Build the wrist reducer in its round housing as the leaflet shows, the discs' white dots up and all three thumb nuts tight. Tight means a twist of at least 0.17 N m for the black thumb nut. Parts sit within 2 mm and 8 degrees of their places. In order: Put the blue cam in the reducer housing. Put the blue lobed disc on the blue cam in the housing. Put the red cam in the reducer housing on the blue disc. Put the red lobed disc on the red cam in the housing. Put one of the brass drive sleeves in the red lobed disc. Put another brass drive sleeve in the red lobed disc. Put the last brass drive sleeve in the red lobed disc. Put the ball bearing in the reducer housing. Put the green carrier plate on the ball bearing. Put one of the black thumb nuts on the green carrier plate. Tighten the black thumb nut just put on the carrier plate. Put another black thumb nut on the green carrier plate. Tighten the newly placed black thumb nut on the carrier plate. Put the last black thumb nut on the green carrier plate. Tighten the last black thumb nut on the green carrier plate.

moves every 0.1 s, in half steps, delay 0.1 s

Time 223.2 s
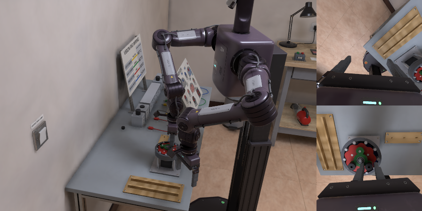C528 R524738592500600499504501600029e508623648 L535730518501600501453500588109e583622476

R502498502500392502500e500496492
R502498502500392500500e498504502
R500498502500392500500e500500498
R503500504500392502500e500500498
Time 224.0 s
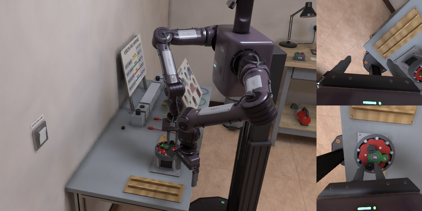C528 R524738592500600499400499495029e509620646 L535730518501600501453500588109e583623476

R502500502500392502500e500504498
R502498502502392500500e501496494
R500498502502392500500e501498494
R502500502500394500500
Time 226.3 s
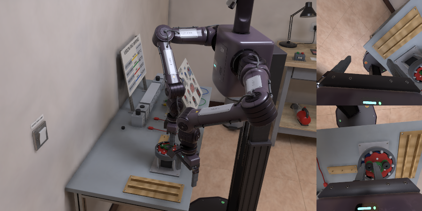C528 R524738591499600500472499404022e509617643 L535730518501600501453500588109e583622476

R503500504498608500500
R503500506500610498500
R503500506498608498500
R503500506498608500500
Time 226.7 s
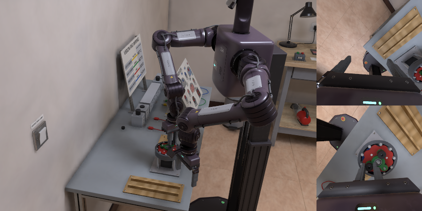C528 R524738591499600500412499452022e508625649 L535730518501600501453500588109e583622476

R503500506500610500500
R503500506500610498500
R503500506500608498500
R503500506500608498500
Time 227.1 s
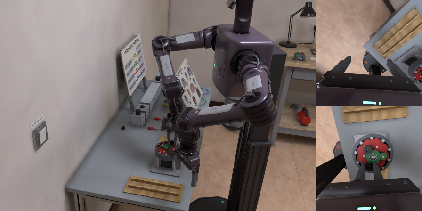C528 R524738591499600499405499532022e509633655 L535730518501600501453500588109e583622476

R503500506500608498500
R505500505500608498500
R505500505500610498500
R505500505500610498500e503510504
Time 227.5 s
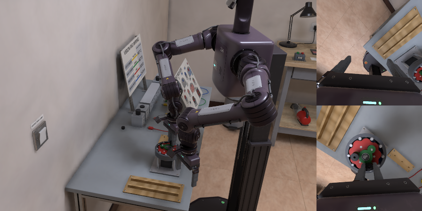C528 R524738591499600499459500591022e510641659 L535730518501600501453500588109e583622476

R505500505500608498500e500498498
R505500505500608500500e499496496
R505500503500608500500e500502500
R505500503498608498500e500502500
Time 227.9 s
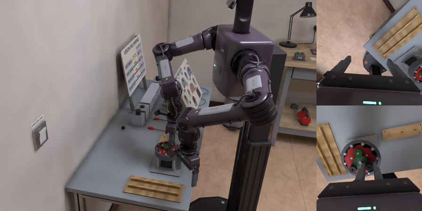C528 R524738591499600500549501587022e511643659 L535730518501600501453500588109e583622476

R505500503498610498500e500504502
R505500503500608498500e502504498
R505500503500608498500e499496496
R503500504500610500500e499498496
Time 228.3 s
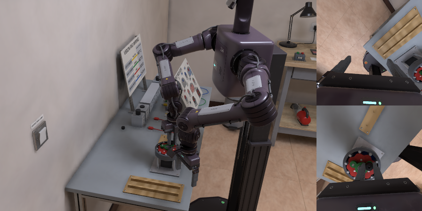C528 R524738592499600499595501532022e511644660 L535730518501600501453500588109e583623476

R503500504500610500500e500500498
R503500504498608498500e502504500
R503500504498608498500
R503500504500606498500
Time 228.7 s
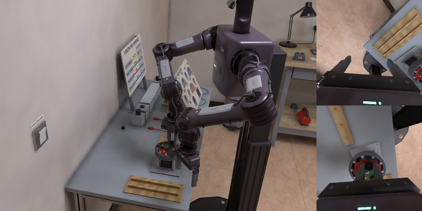C528 R524738592499600500588501452022e511643660 L535730517501600501453500588109e583622476

R503500504500588498500e507520505
R503500504500566500510
R503500504500536500507
hold
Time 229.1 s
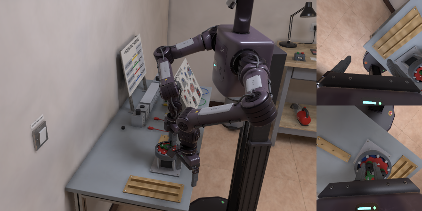C528 R524739591499600500536500407022e513648661 L535730518501600501453500588109e583622476

hold
R503500504500500500500
hold
hold
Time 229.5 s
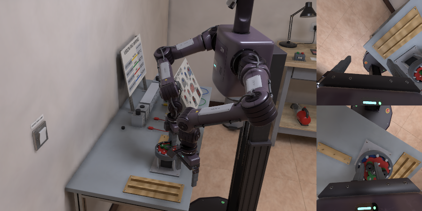C528 R524739592499600500534500406029e513649661 L535730518501600501453500588109e583622476

hold
hold
R500498502498474500500
R500498502500444500500
R503498504500420500500
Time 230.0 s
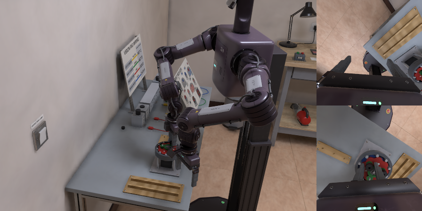C528 R524739592499600499541500409029e513648661 L535730518501600501453500588109e583622476

R502498502500402500500e490470488
R500500502500394502500
R500498502500392502500
R502498502500390500500e491466483
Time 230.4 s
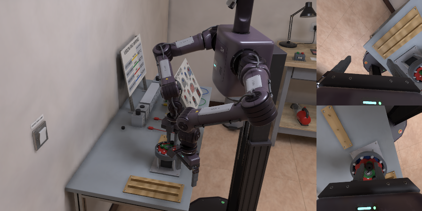C528 R524739592499600500590501457029e511643659 L535730518501600501453500588109e583622476

R502498502500392500500
R502498502500392502500
R502498502500392502500e496464476
R503500504500392500500
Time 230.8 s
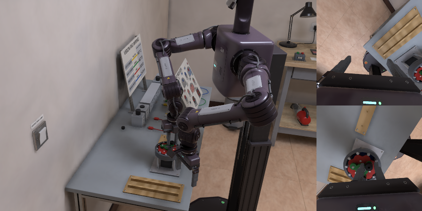C528 R524739592499600499593501538029e509635656 L535730518501600501453500588109e583623476

R500498502500392500500
R500498502500392502500e499464474
R502498502500390502500
R503498504500392500500
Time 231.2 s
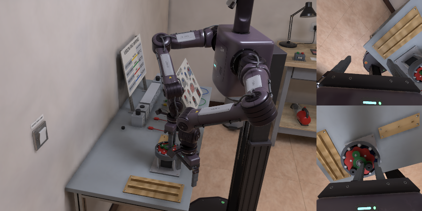C528 R524739592499600499535501594029e508627651 L535730518501600501453500588109e583622476

R502498502500392500500e503460471
R500498502500392502500e502476477
R500498502500392502500e501498496 Le496500501
R503500504500392500500e498502500
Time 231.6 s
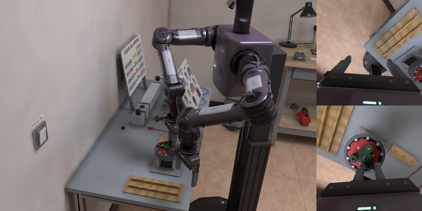C528 R524739592499600499454500589029e509620646 L535730518501600501453500588109e583623476

R503500504500392500500e500500498
R500498502500390502500e499500496
R502498502500390502500e499502496
R502498502500392500500e500502498
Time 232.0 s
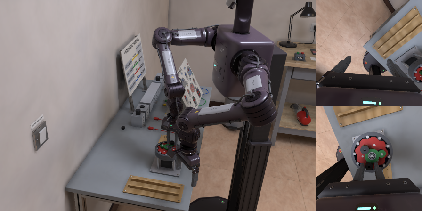C528 R524739592499600499403499526029e509620646 L535730518501600501453500588109e583622476

R502500502500392500500e500500498
R500498502500392502500e500498498
R502498502500392502500e500500498
R502498502500392500500e500506498
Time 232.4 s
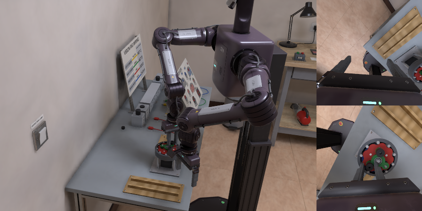C528 R524739592499600499416499446029e509619646 L535730518501600501453500588109e583622476

R502500502502394500500e501496494
R501500504500412502500
R500498502500434502500
R503498504500464500500
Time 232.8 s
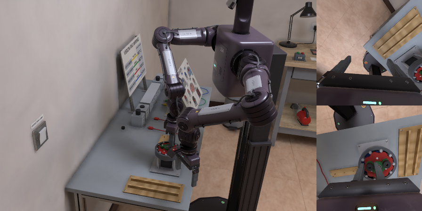C528 R524739592499600499482499402029e509617643 L535730518501600501453500588109e583623476

hold
R501500504
R500500502500500500471
hold
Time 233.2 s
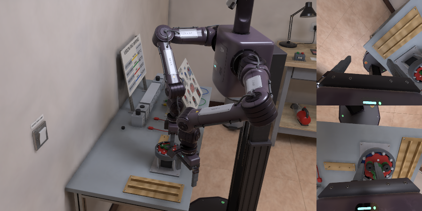C528 R524739592499600499493499400029e509616643 L535730518501600501453500588109e583623476

hold
hold
hold
hold
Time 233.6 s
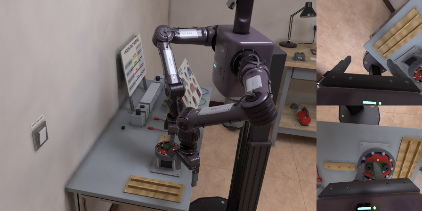C528 R524739591499600499493499400022e510616643 L535730518501600501453500588109e583623476

hold
hold
R503498504500538500500
R503498504500576500500
R503498504498594498500
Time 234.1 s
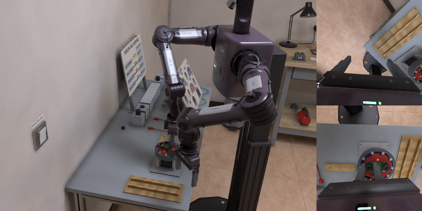C528 R524739591499600500481499402022e509617644 L535730517501600501453500588109e583623476

R503498504498604498500
R503498504500608500500
R503498506500610500500
R503498506498610500500
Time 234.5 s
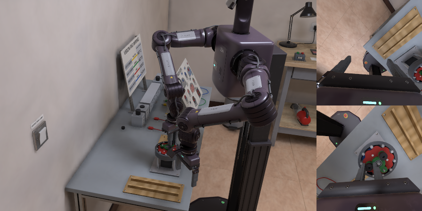C528 R524739591499600500413499451022e508628651 L535730518501600501453500588109e583623476

R503498506498608500500
R503498506500608498500
R503498506500608498500
R503498506500608500500
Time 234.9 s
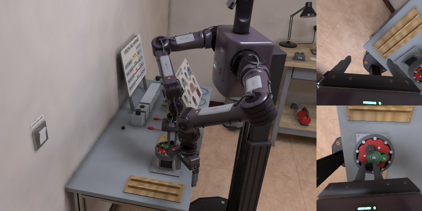C528 R524739591499600499405500531022e509636656 L535730518501600501453500588109e583623476

R503498506500608498500
R503498506500600498500e508528511
R505498505500586500500
R505498505500552500500
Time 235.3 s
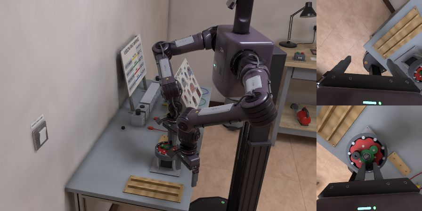C528 R524739591499600499447500585022e510641659 L535730518501600501453500588109e583622476

hold
hold
hold
R505498505500520498500
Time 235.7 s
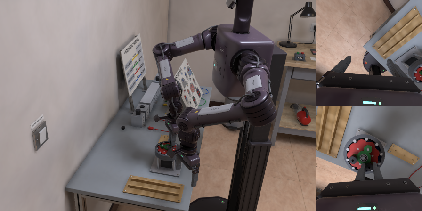C528 R524739591499600499468500595022e511643659 L535730518501600501453500588109e583622476

R505498505500540498500e502506500
R505498505500548498500e497492494
R505498505500548500500
R505498505500548500500e500500500
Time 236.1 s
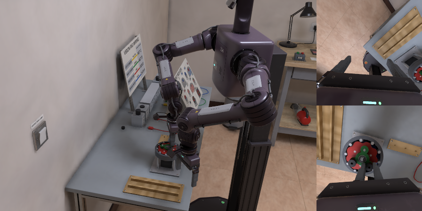C528 R524739591499600499492501600022e511643659 L535730518501600501453500588109e583622476

R505498505500550498500
R505498503500550498500e499496496
R505498503500546498500e497490494
R503498504500534500500
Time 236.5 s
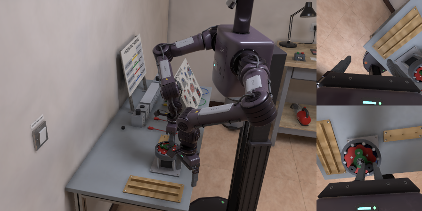C528 R524739591499600499529501596022e511643659 L535730518501600501453500588109e583622476

R503498504500524500500
R503498504500518500500
R503498504500516500500
R503498504500518500500
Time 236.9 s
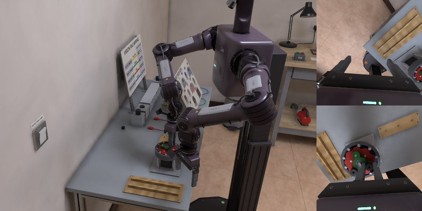C528 R524739591499600500549501587022e511644659 L535730518501600501453500588109e583622476

R503498504500520500500
R503498504500530500500e497490494
R503498504500544500500e495486495
R503498506500550500500
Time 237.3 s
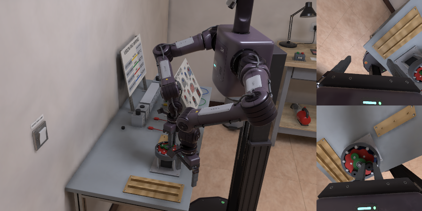C528 R524739591499600500565501576022e511643659 L535730518501600501453500588109e583622476

R503498506500550500500
R503498504500552498500e502506502
R505498503498548498500e497490494
R505498503500528500500
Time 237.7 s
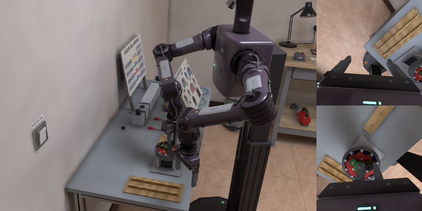C528 R524739592499600500586501550022e511644660 L535730518501600501453500588109e583622476

R505498503500510500500
R504498501500502500500
hold
R504498501500498500510
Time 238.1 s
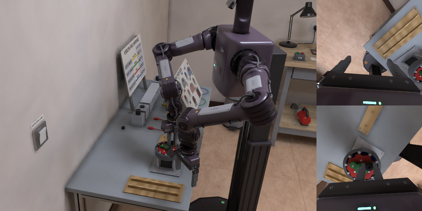C528 R524739592499600500592501538022e511643659 L535730518501600501453500588109e583622476

R504498501500498500509
hold
hold
hold
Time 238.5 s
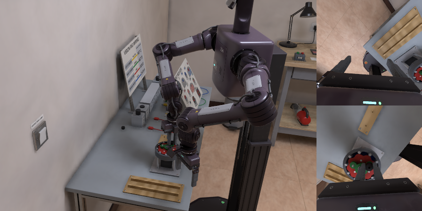C528 R524739592499600500592501539029e511643659 L535730518501600501453500588109e583622476

hold
hold
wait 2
R501500504500500500470
hold
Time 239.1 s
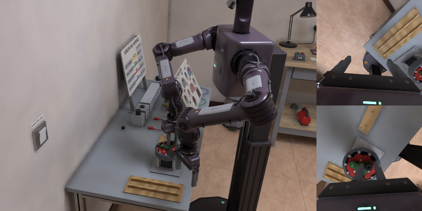C528 R524739592499600500592501539031e511643659 L535730518501600501453500588109e583622476

hold
R502498502
R504498501500504500500
R504498501498518500500
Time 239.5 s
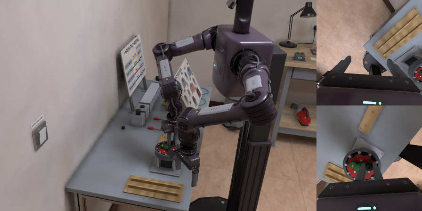C528 R524739592499600500592501539022e511643659 L535730518501600501453500588109e583622476

R504498501498534500500
R503498504500544500500e500498498
R503498504500548500500e497486493
R505498503500546500500
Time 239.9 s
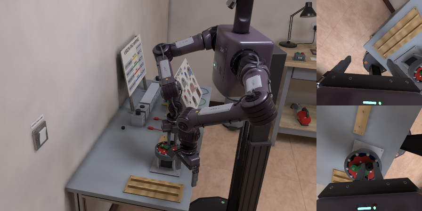C528 R524739592499600500599501514022e511644659 L535730518501600501453500588109e583622476

R502498502500544498500
R503498504500546498500
R503498504498542500500e500498498
R503498504500526500500
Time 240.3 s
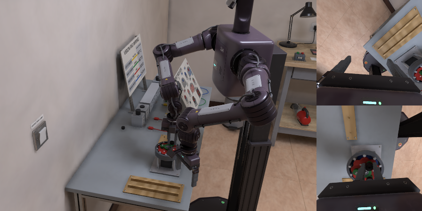C528 R524739592499600500598500481022e511644660 L535730518501600501453500588109e583622476

R502498502500510500500
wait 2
R502498502500502500510
R502498502500502500509
hold
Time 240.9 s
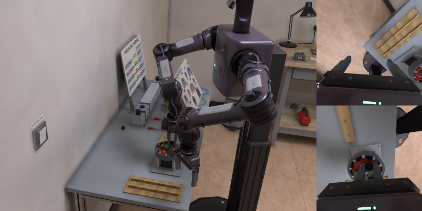C528 R524739592500600500596500474022e511643659 L535730518501600501453500588109e583622476

hold
hold
hold
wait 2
R500492502
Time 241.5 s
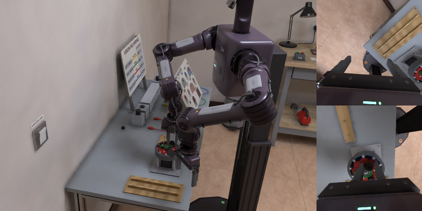C528 R524739592500600500596500473031e511643659 L535730518501600501453500588109e583622476

R500484502
R501474504498496500500e491472498
R498470509500492500507e487456496
R492472514500484500500e491460504
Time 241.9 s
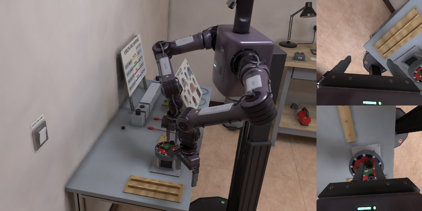C528 R524735592499600499597500475031e510641660 L535730518501600501453500588109e583622476

R488476521500474500500
R481482528500468500500
R476486533500464500500
R472488534500464500500
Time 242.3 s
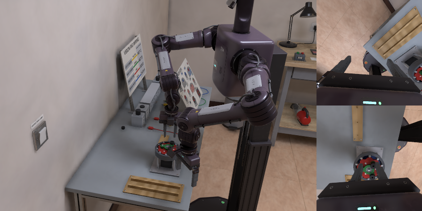C528 R520730596500600499600500495038e508633663 L535730518501600501453500588109e583622476

R472492536500464500500
R471494538500464500500
R471494540500464500500
R469496540500464500500
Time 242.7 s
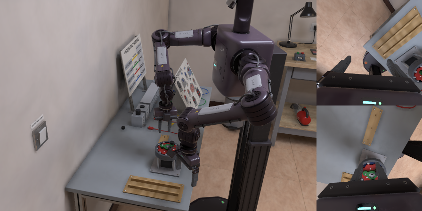C528 R512728605500600499596500527038e508628672 L535730518501600501453500588109e583622476

R469500540500464500500
R467500541500464502500e503478528
R467500543500464502500e504478522
R467500543500464500500 Le498504500
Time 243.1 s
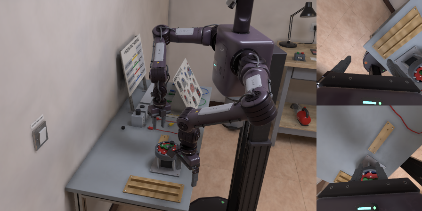C528 R506729613500600500587501549038e509624677 L535730518501600501453500588109e583622476

R467504543500464500500
R465504543500464500500
R463502544500464500500
R465506543500464500500e505484513
